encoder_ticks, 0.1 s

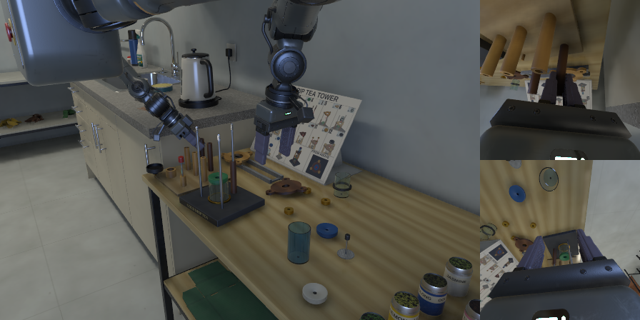R joints 105 67 -119 129 -66 1 54, 351 -274 1005, -2 18 -98, -100 -9 0, 64. L joints 63 68 -119 113 6 -24 74, 433 261 851, 58 -33 -74, 50 87 0, 17. Torso joints 499. Base. Camera -133 -895 1312, 50 78 -38, 84 -55 -2
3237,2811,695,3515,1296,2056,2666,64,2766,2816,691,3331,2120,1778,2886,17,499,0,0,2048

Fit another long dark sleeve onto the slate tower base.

3237,2811,695,3515,1297,2056,2667,64,2787,2845,705,3368,2084,1769,2894,10,499,0,0,2048
